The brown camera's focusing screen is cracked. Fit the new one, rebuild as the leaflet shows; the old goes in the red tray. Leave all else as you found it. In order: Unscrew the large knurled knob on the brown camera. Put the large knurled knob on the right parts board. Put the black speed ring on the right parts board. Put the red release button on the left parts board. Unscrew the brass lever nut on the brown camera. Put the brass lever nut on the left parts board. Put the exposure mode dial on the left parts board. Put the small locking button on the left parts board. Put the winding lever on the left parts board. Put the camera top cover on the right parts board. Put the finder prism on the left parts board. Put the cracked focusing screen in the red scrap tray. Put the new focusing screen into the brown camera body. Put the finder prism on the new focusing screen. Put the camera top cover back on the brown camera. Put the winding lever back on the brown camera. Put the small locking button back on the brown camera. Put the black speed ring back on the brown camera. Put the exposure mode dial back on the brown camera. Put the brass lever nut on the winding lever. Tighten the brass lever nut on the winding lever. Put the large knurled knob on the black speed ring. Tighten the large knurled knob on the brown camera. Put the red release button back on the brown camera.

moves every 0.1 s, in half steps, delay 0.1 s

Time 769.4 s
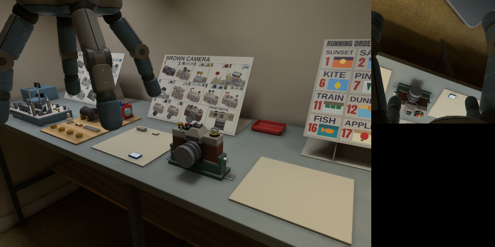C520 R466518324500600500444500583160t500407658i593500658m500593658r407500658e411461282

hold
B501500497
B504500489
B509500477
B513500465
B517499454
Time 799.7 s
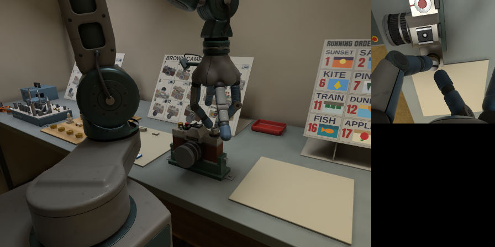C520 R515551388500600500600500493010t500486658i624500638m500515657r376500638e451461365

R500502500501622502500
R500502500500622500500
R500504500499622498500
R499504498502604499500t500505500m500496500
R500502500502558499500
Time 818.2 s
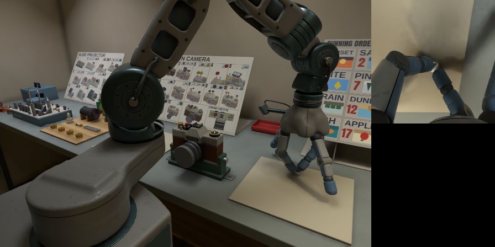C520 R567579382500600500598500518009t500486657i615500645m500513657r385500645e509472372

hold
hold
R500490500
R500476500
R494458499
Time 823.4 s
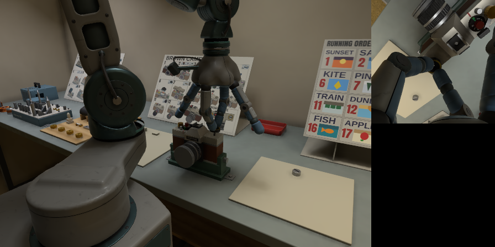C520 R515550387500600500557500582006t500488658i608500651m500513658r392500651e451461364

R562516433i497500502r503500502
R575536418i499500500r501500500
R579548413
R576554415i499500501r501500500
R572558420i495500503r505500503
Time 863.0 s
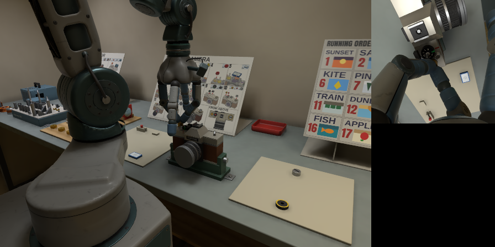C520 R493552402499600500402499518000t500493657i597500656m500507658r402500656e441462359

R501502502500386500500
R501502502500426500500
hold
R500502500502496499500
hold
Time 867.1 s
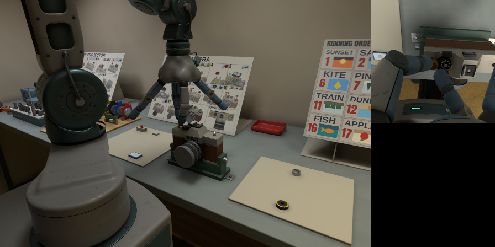C520 R494551402500600499525499403010t500486657i624500638m500514658r376500638e439461363

R500504500502614499500
R500504500500590500500t500505500m500494500
R500502500500546500500
Rt500505500m500494500
Rt500505500m500494499
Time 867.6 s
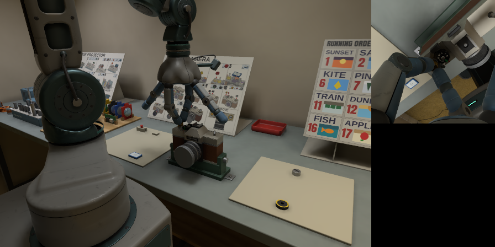C520 R494552402500600500444500417002t500490658i624500638m500511658r376500638e439461364

Rt500505497m500491495
Rt500514492i497500503m500478486r503500503
Rt500521486i494500505m500467476r506500506
Rt500522485i493500506m500465473r507500506
Ri493500505r507500506
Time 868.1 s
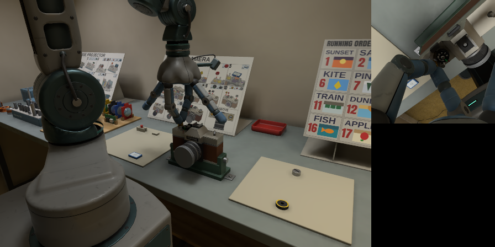C520 R494552402500600500445500417000t500493657i620500642m500507657r380500642e439461363

Ri493500505r507500506
Ri493500505r507500505
Ri493500505
Ri493500505r504500503
R500502500501492502500i493500504r505500503
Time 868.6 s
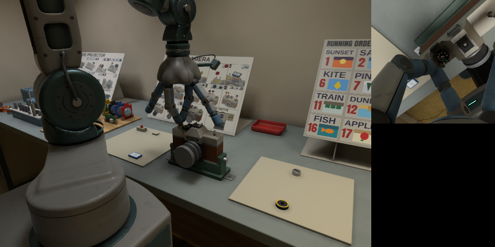C520 R494552402500600500445500416000t500493657i610500649m500507657r389500649e439461363

R500502500500454500500i493500504r505500503
R500500500500412500500r503500502
R500500500500388500500i494500503r503500502
R500502500500384500500
R500500500500384500500i496500502r501500500e498498504
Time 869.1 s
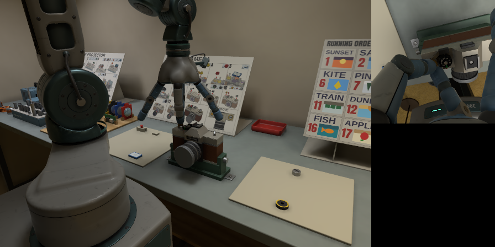C520 R494552402500600500495500400000t500493657i602500654m500507657r394500652e439461363

R500500500500384500500
R500500500500384500500
R500502500500386500500i499500500r504500502
R500500500500386500500
R500500500498384501500i499500500r505500503
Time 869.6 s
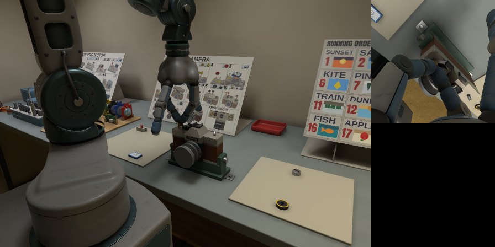C520 R493552402501600500589500455000t500493657i598500656m500507657r397500653e439460363

R502502499498384501500
R502502499500386500500
R502500499500386500500
R502500499500384500500
R502502499500384500500
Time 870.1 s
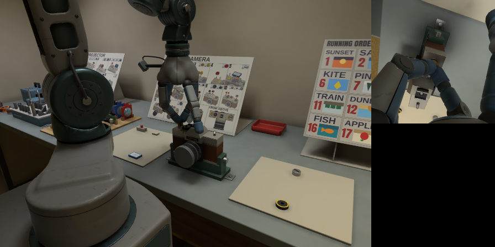C520 R493552402500600500583500556000t500493657i597500656m500507657r400500655e439461362

R502502499500386500500e501500504
R503502500499386498500
R503502500499386498500
R503502500500384500500
R501500502500384500500
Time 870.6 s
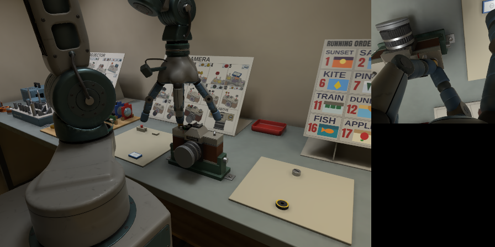C520 R493552402500600500504500600000t500493657i597500656m500507657r400500655e439461362

R501500502499384498500
R501502502499384498500
R501500502500386500500
R501500502500386500500
R501500502500384500500e502502496
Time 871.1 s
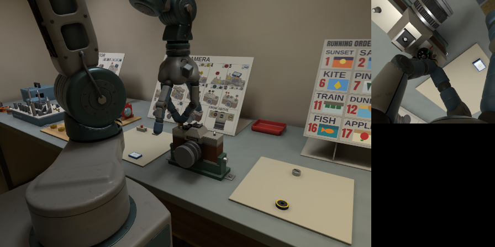C520 R493552402500600500410500544000t500493657i597500656m500507657r400500655e441461360

R501500502502384499500
R500500500502386499500
R500500500500392500500
R500498500500432500500
R500496500500474500500
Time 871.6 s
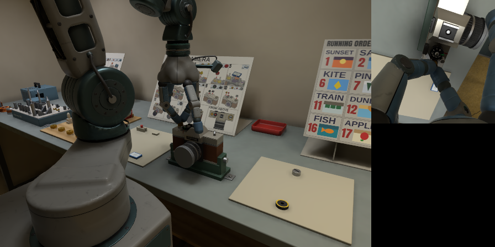C520 R493552402500600500414500448000t500493657i597500656m500507658r400500655e442462358

R500494500
R501492502
R500490500
R500490500
R500494500
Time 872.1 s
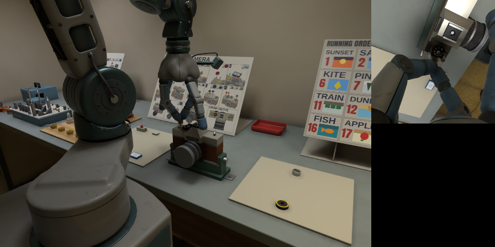C520 R493550402500600500417500445000t500493657i597500656m500507658r400500655e442463357

R500498500
hold
hold
R495492504500502500500
R486486511500510500500
R463496527500536500500
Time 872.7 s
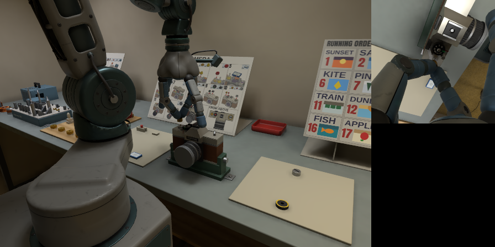C520 R493548403500600500416500446000t500493657i597500656m500507658r400500655e441463357

R441512541500564500500
R428526551500588500500
R425534554500602500500
R424540552501610502500
R424542552503610500500
